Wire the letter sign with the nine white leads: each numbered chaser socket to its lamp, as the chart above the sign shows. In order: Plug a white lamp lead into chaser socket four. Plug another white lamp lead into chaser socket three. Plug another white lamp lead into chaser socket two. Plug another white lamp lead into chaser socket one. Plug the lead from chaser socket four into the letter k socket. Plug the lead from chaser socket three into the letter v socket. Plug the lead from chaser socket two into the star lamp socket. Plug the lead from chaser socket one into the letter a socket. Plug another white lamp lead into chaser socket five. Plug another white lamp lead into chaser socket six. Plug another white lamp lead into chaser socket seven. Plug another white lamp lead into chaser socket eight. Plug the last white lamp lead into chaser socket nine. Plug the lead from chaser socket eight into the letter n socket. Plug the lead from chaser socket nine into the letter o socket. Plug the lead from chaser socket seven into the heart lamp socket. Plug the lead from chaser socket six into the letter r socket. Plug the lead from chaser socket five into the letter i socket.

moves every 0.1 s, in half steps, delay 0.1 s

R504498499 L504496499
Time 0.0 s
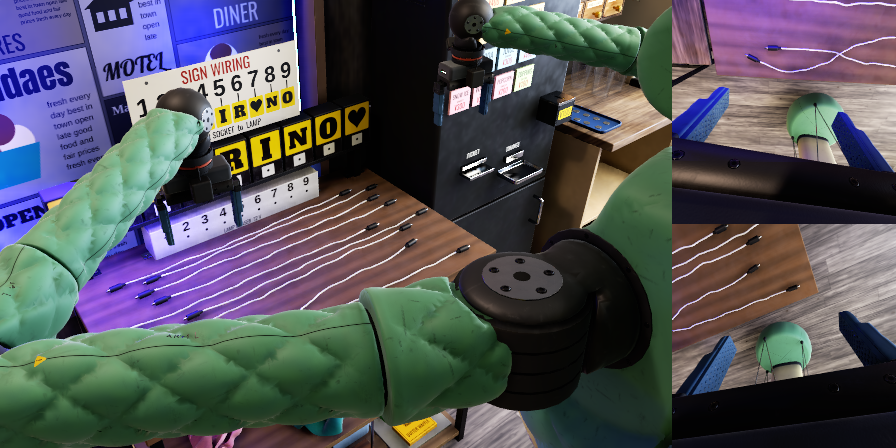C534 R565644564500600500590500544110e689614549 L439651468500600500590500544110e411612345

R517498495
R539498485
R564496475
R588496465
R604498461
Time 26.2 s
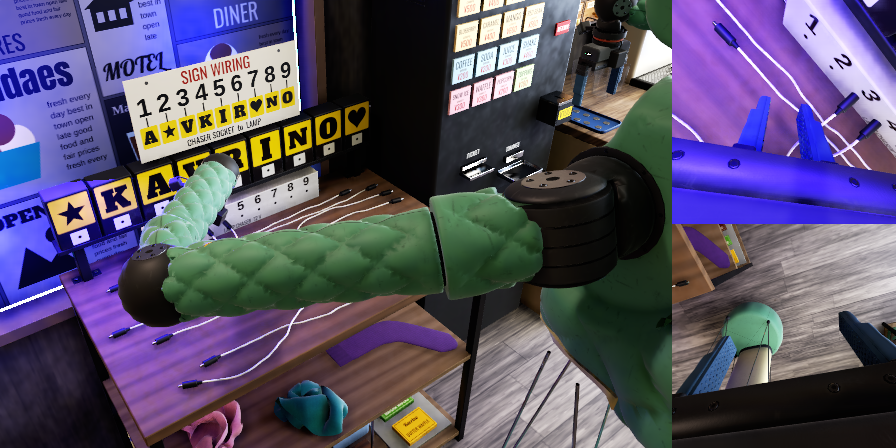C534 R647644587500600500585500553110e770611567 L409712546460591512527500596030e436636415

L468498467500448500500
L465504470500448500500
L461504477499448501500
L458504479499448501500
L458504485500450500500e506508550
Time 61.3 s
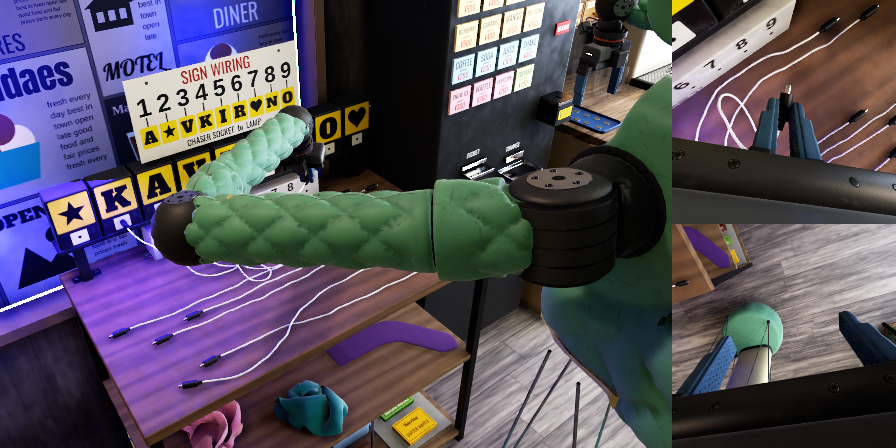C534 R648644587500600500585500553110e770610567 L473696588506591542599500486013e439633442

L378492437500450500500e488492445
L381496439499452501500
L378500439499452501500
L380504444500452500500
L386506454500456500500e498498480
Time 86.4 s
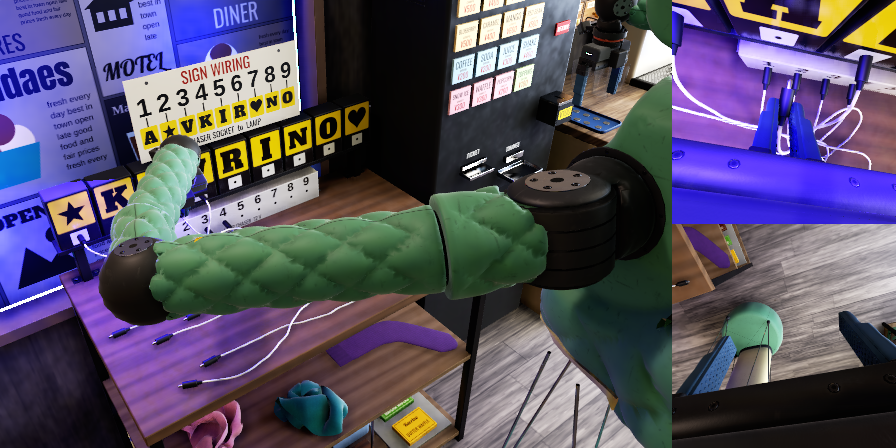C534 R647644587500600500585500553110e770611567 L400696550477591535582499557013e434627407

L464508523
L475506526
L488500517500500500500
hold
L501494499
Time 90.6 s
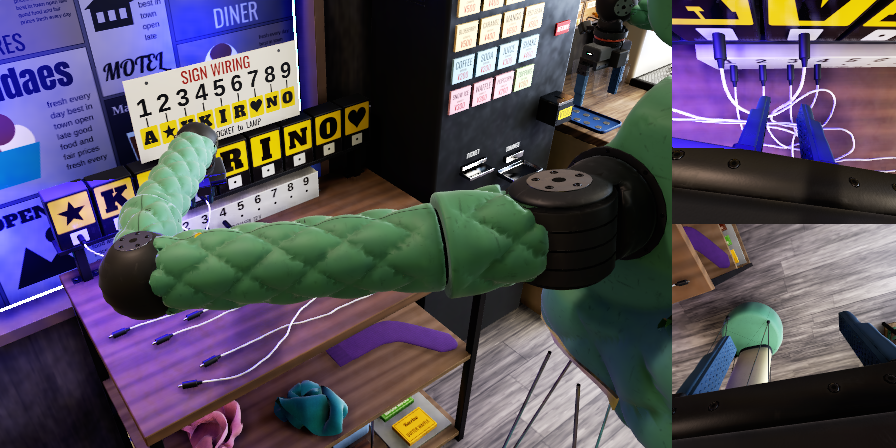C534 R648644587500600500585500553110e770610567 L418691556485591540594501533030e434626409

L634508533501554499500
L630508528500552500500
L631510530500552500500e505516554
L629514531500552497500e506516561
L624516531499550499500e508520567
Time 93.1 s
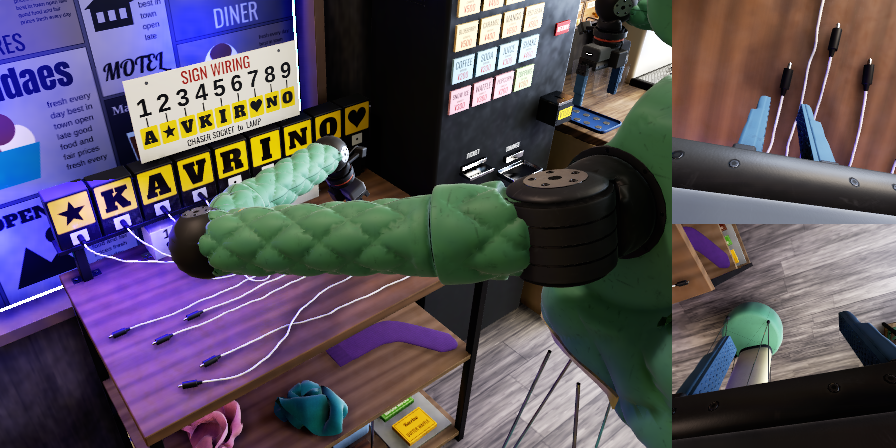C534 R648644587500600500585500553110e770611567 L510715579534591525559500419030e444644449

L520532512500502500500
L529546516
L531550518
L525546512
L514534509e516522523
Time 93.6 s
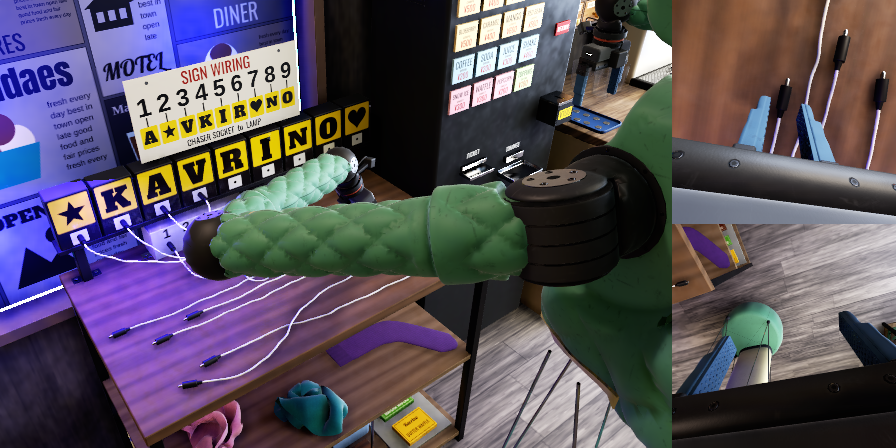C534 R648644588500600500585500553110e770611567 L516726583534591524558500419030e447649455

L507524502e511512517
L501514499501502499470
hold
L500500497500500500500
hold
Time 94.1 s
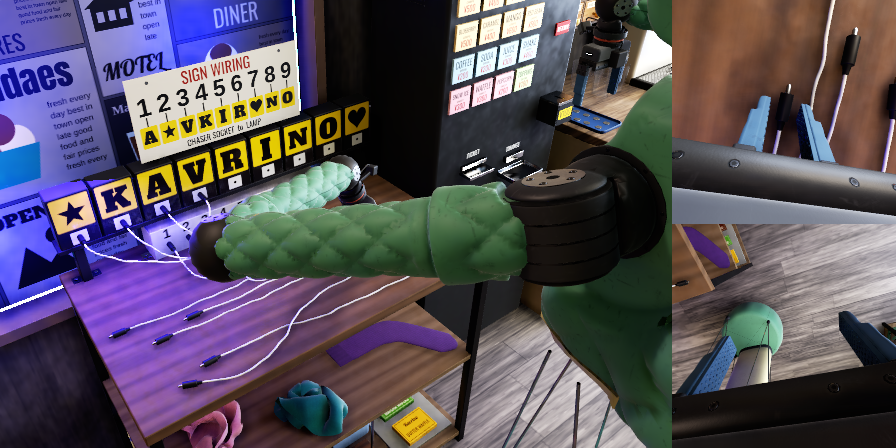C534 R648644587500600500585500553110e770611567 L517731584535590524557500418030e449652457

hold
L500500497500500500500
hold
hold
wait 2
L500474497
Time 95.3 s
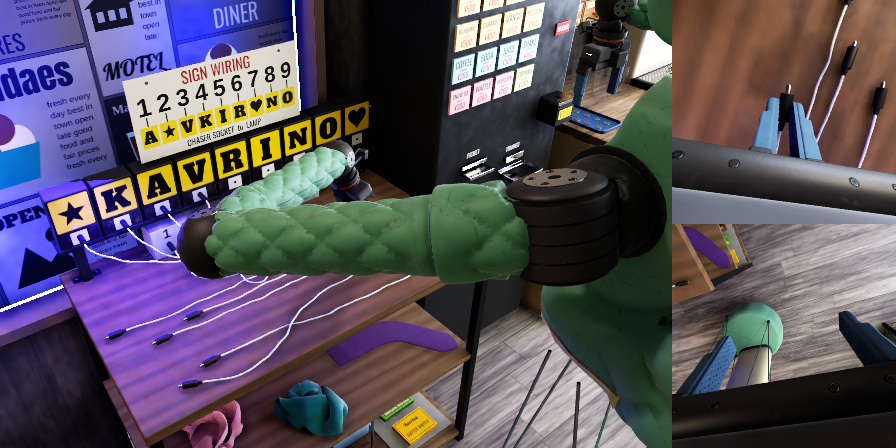C534 R648644588500600500585500553110e770611567 L510718583530591530571500429012e445646453

L415484487500446500500e485488461
L418486487500446500500e489496466
L418488487501446501500e491494470
L414490485501446501500
L411492485500446500500
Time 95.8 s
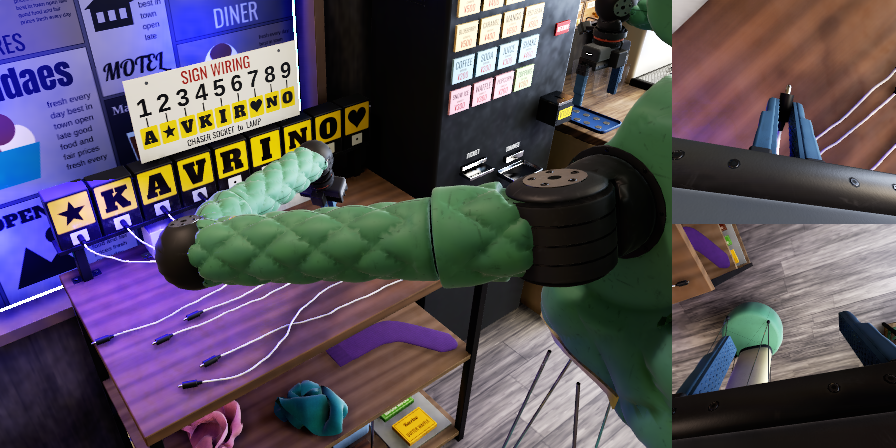C534 R648644588500600500585500553110e770610567 L487714580511591541596500473012e441642441

L408496485500446500500
L404502484500446500500
L403510482501446501500e500508492
L403516482501446501500e500504494
L399518484501446501500
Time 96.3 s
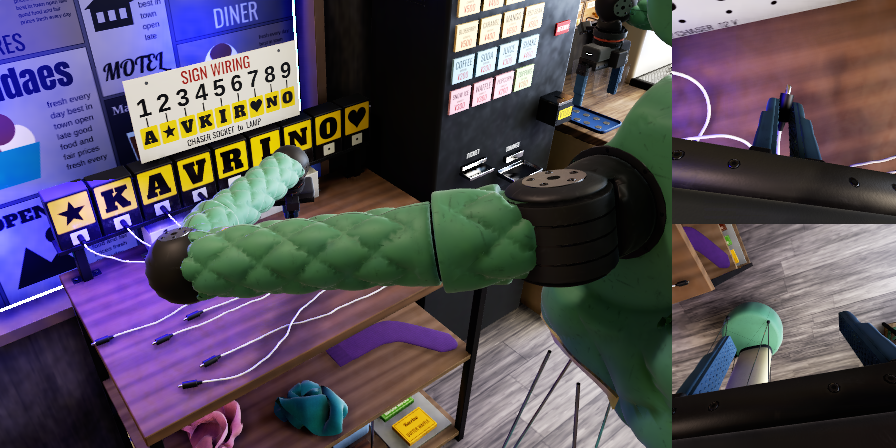C534 R648644587500600500585500553110e770611567 L462716576490591541597500523012e439642433

L404520489500450500500
L412520495500456500500
L432516510499472501500
L451514522499486501500
L465510528501492501500
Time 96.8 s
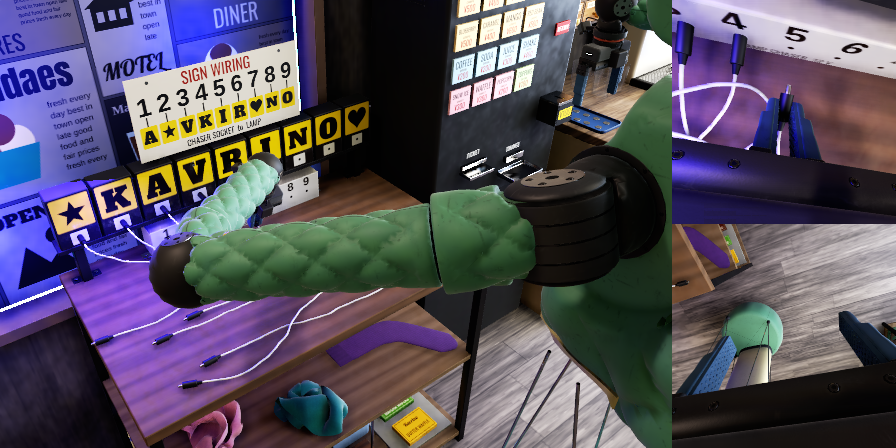C534 R648644587500600500585500553110e770610567 L439721577476591534582500557012e440645433

L475506526e510508540
L486500514e506500530
hold
hold
hold
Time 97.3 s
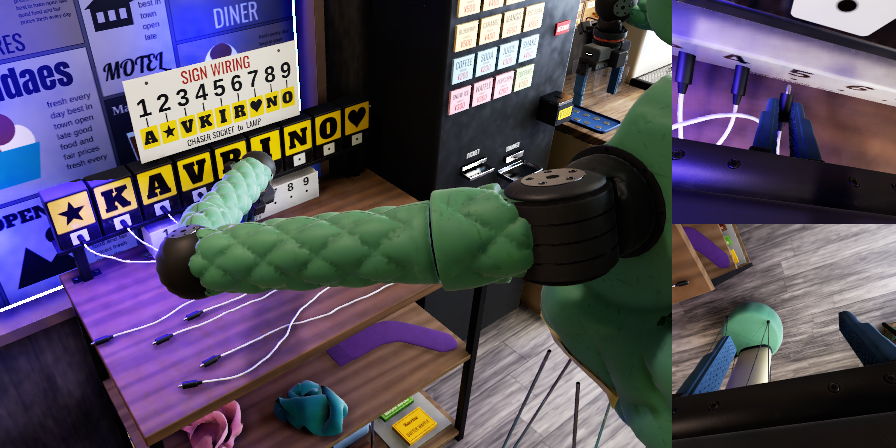C534 R648644588500600500585500553110e770610566 L434723581475590534581500559012e441645439

hold
L501500499
L503500500
hold
hold
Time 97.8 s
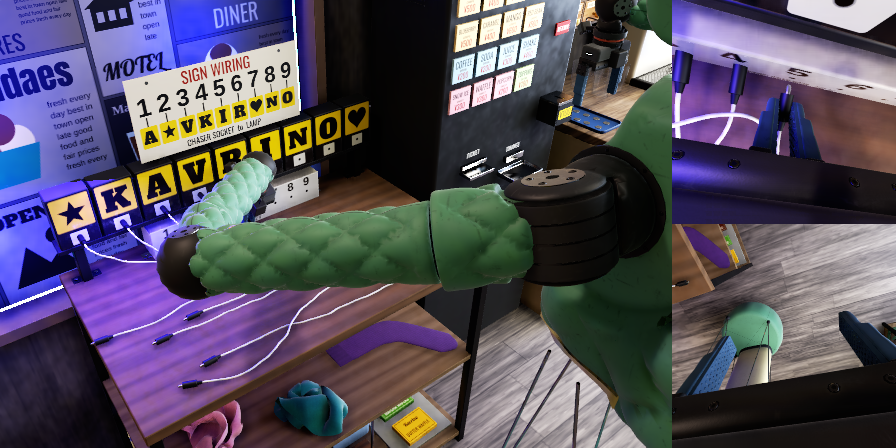C534 R648644588500600500585500553110e770610566 L435723582475590534581500559012e441645439

hold
L499498499
L497500503
L496500507
L494500508
L493498507
L494496506
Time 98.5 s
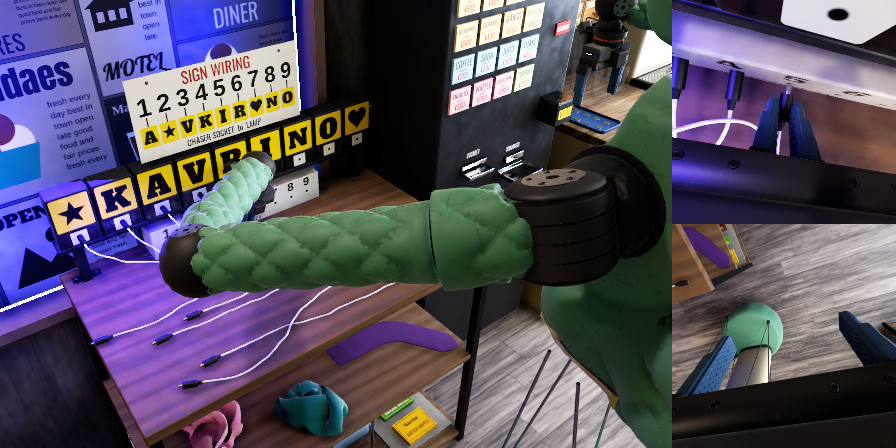C534 R648644588500600500585500553110e770610567 L434724583475591534581500559012e442646441

L493496507
L490496510
L488496511
hold
L491496505
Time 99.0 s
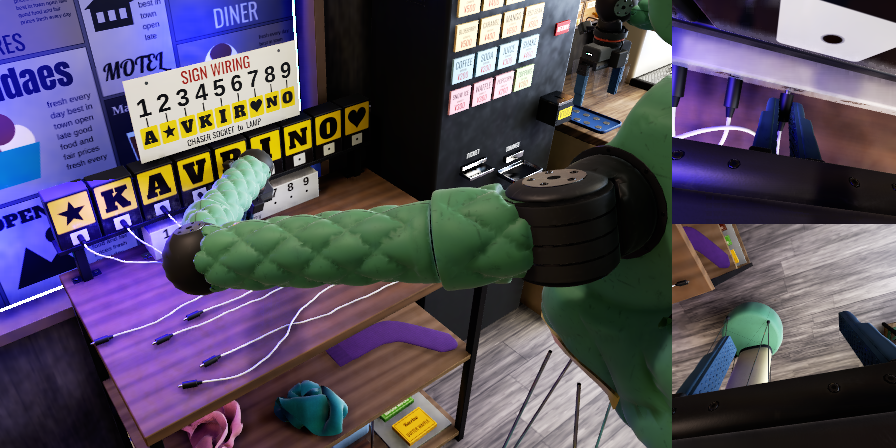C534 R648644587500600500585500553110e770610567 L433724585476591533581500559012e442646443

L494496503
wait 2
L497496500
L500496497
L500496494
hold
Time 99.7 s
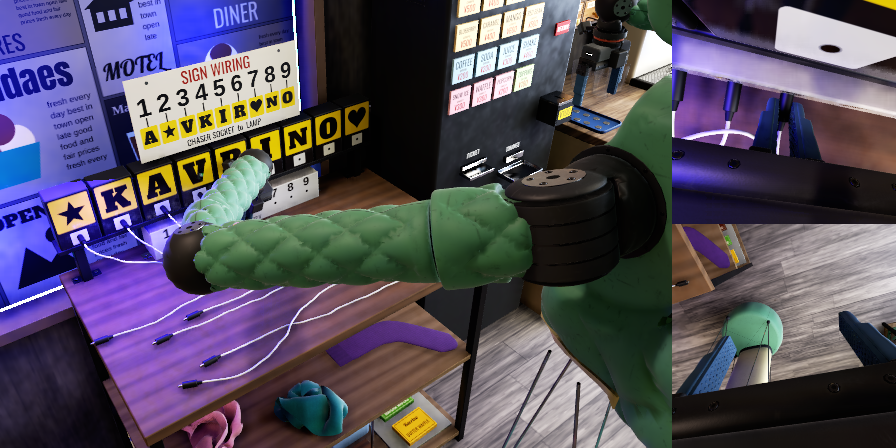C534 R648644588500600500585500553110e770610567 L433724585475591534581500559012e442646443

hold
L502496496500500500518
hold
hold
hold
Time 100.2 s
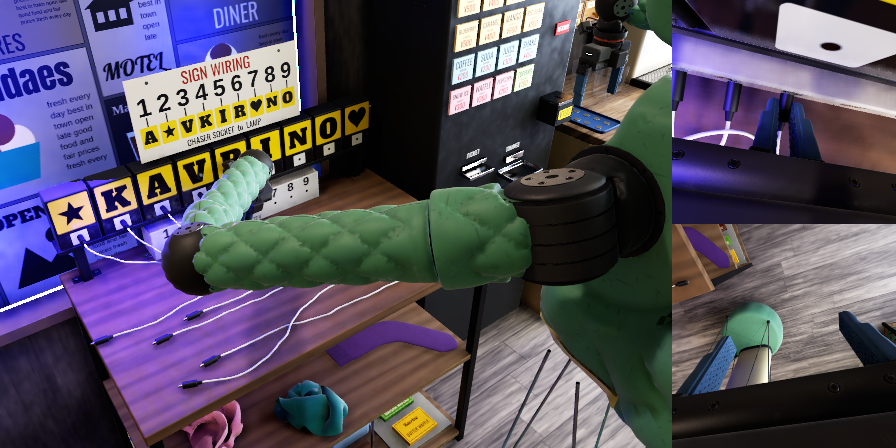C534 R648644588500600500585500553110e770610566 L433724585475591534581500559020e442646442

L502496496
L506478489
L516456479
L549440473500512500500
L585440474500526500500e490478484
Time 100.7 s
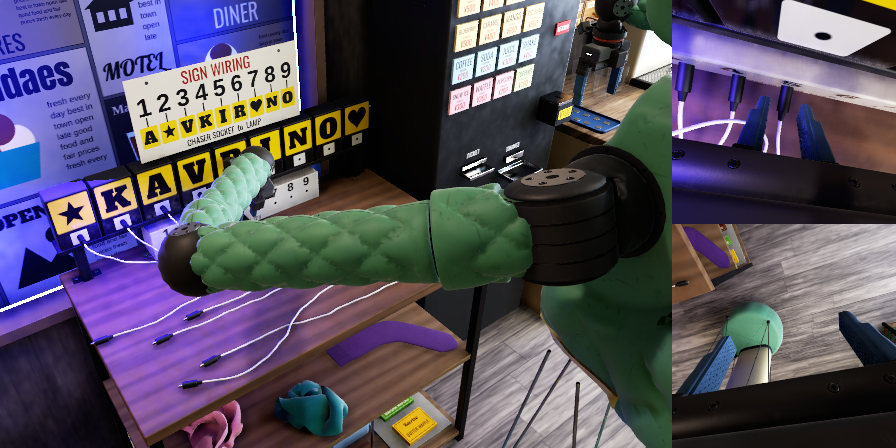C534 R647644588500600500585500553110e770610567 L434719583475590534581500559030e441644439

L611446491500540500500e494478500
L627452511499550499500e501486521
L635460523499556499500e506494535
L634462524499558499500e509496544
L635464523499560499500e510496548
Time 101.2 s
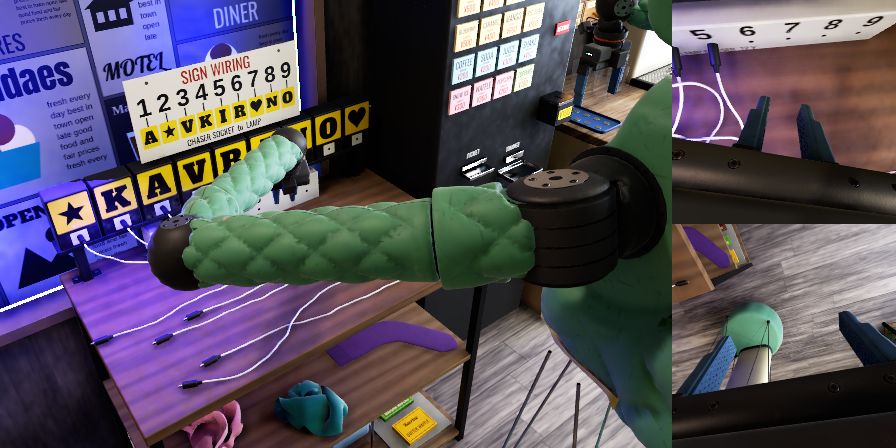C534 R648644587500600500585500553110e770610567 L464706582489591541597501525030e439639438

L633466520501558499500e513496554
L633472520501556499500e517500561
L633482520499556499500e521506566
L640492521499558499500e528514576
L634502521501558499500e534514581
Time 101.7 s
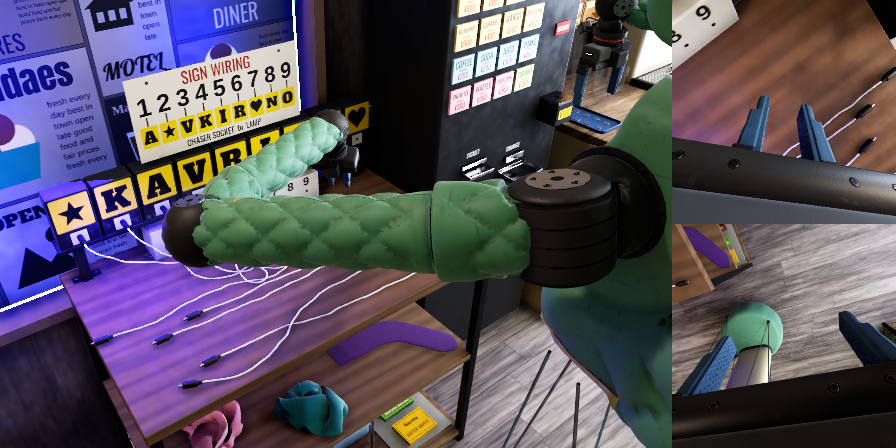C534 R648644587500600500585500553110e770611567 L500699588512591540596500471030e443638451

L630516520501556499500e538522580
L633526520500558500500e546528589
L627542517500554500500e552536586
L609552515501546499500e552540575
L572554509500530497500
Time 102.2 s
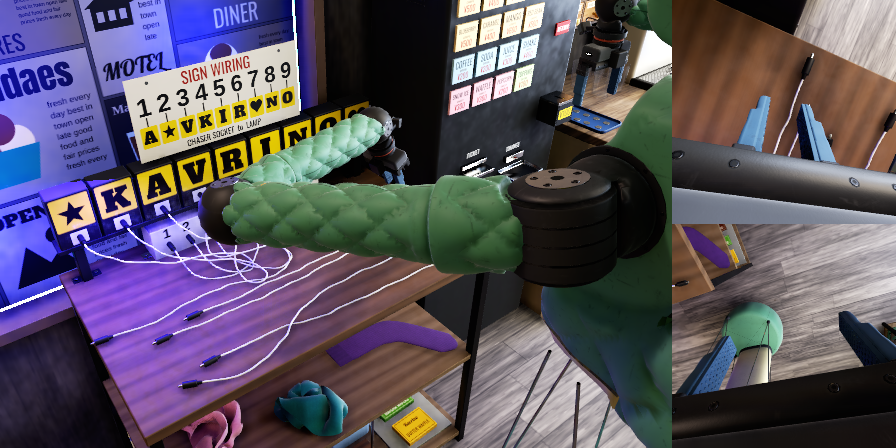C534 R648644588500600500585500553110e770611567 L536705595530591529568500427030e453643472

L530548502500514500500
L506528497
L502508496
L500498497
hold
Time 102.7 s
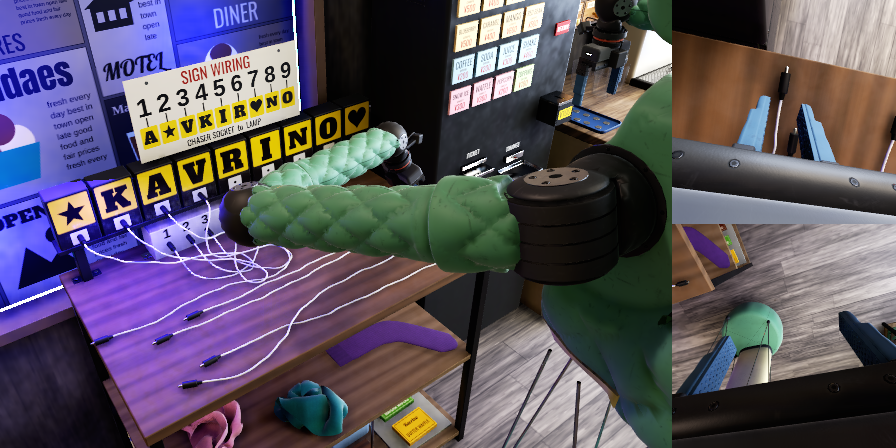C534 R647644587500600500585500553110e770610567 L546716596535591524556500417030e458649478

L500498500
L507512504
L515530507500498500500
L522544512
L525550515500498500500
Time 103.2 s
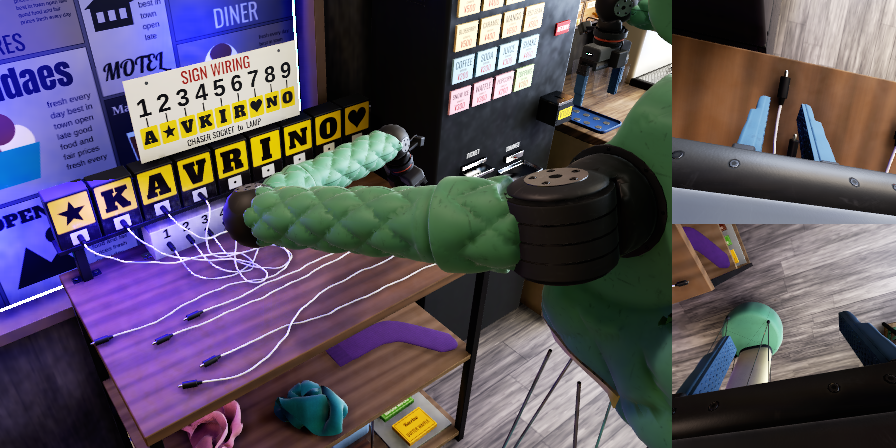C534 R648644588500600500585500553110e770610567 L548719597534591524557500418030e460651479

L522544512e528526526
L513534507e521518519
L504522502e515514513
L503512497501498499470
L500504497
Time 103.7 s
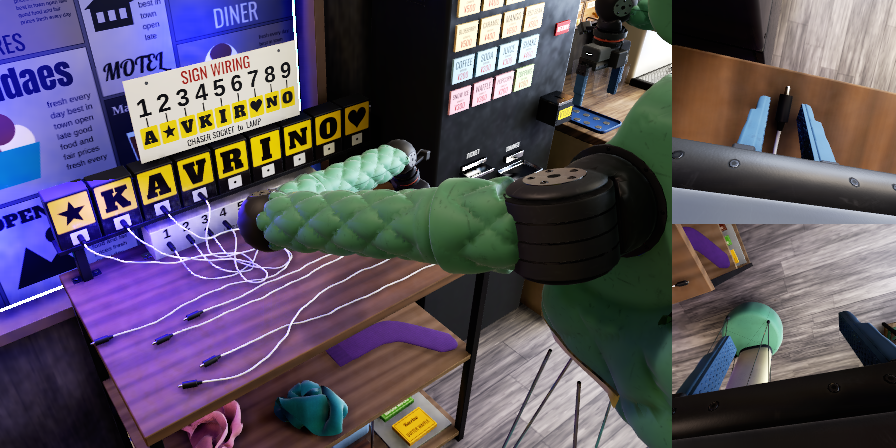C534 R648644588500600500585500553110e770610567 L553730600534591524558500418030e465656483

L500500497500500500500
hold
hold
hold
hold
L500474497
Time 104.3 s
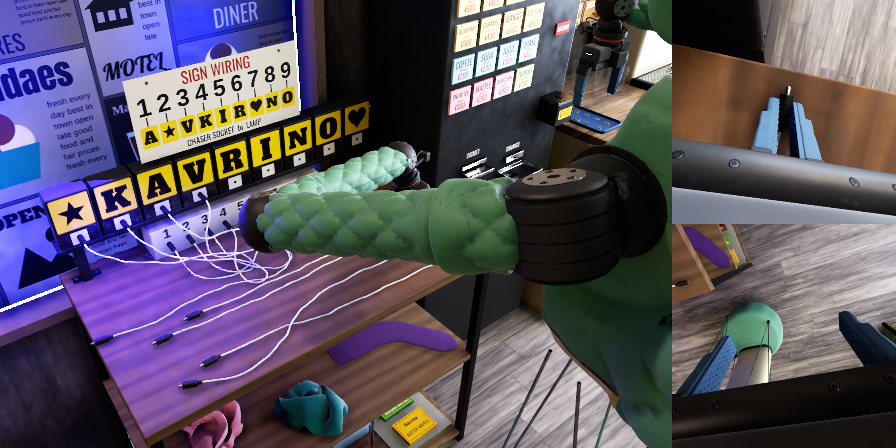C534 R648644588500600500585500553110e770610567 L553731600534591524558500419012e465657483

L494450497500498500500
L465434492500484500500
L432434484500466500500
L403452480500454500500e459474448
L392474476500448500500e462484443
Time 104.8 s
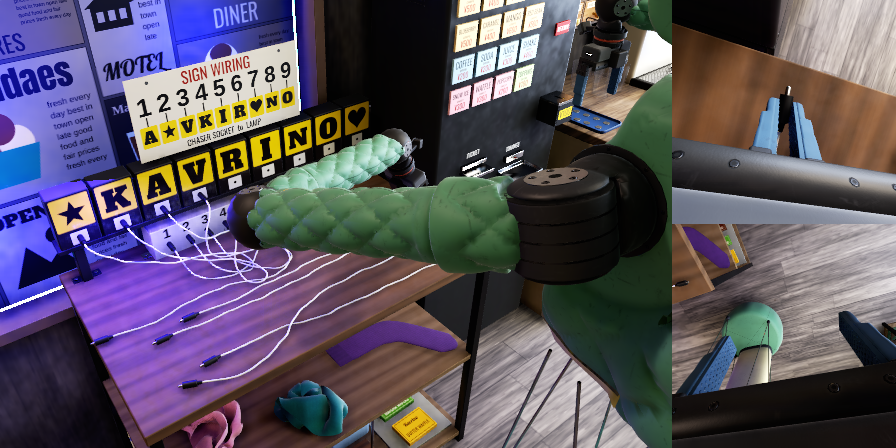C534 R648644588500600500585500553110e770610567 L545719599531591528568500427012e460651478

L387484478500446500500e466492441
L390486478500446500500e471494447
L389488476501444501500e474494447
L383490473501444501500e476496446
L382492475500446500500e481498454
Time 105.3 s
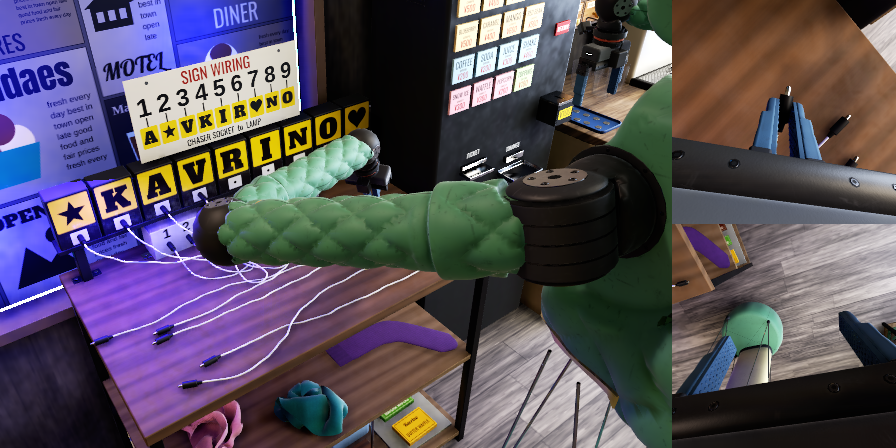C534 R648644588500600500585500553110e770610567 L515715594513591540595500469012e449647461

L379496475500446500500e485500459
L375504473500444500500e487502460
L369510470500444500500e489504463
L366514470500446503500e494508470
L370518475500448503500e496506479
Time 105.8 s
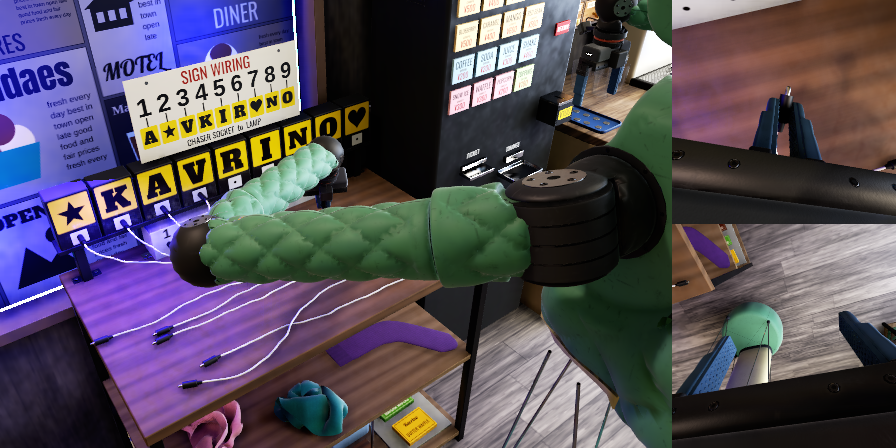C534 R648644587500600500585500553110e770611567 L481716587492591541598499521012e443647446

L379522478500452500500
L394520488500460500500
L419516503501474501500
L446512519501486501500
L464508526
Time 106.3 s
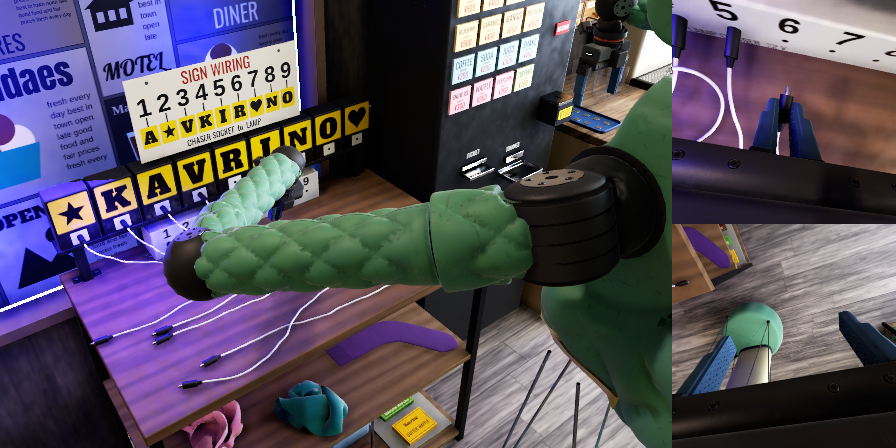C534 R648644587500600500585500553110e770610567 L451721584476591535582500557012e443648442

L475506526500498500500
L486502514e508498531
Le505498520
L499496499
hold
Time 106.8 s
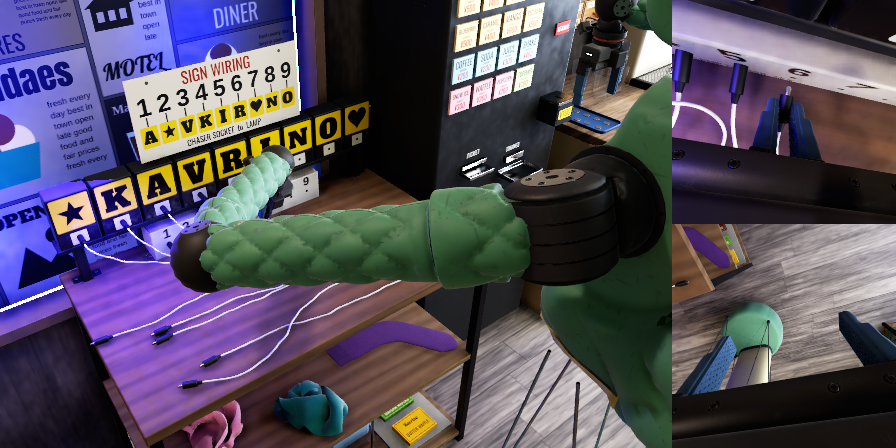C534 R648644588500600500585500553110e770610567 L445723589475591534581500559012e444648446

hold
L500498500
L500500503
L497498506
L496498507
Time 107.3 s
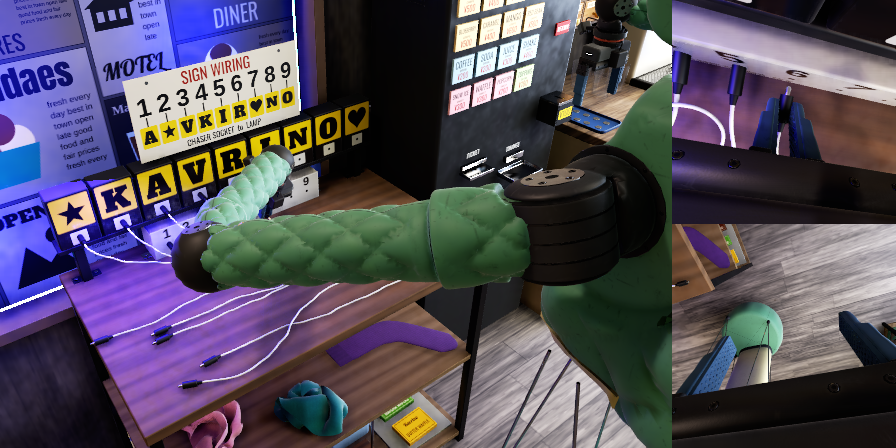C534 R648644588500600500585500553110e770610567 L445724590475591534581500559012e444649447

L493496507
L494496506
L493496504
L493496507
L490496510501500501500
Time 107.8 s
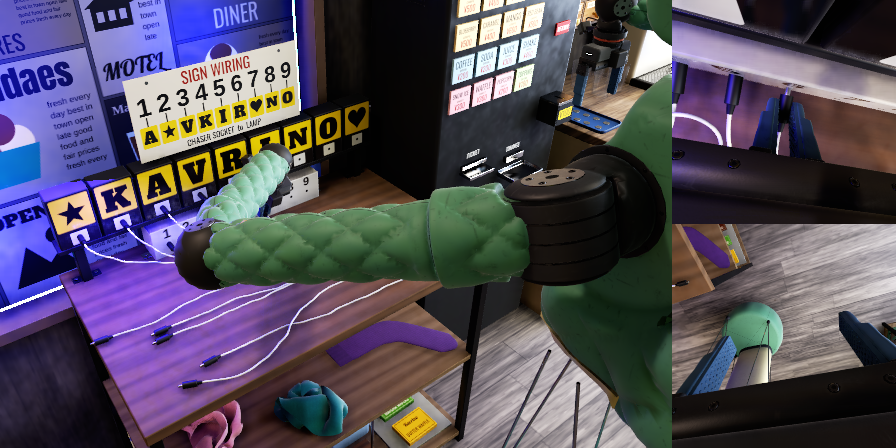C534 R648644587500600500585500553110e770610567 L444724592476591534581500559012e445649449

L488496511
L490498510
hold
L496496504
hold
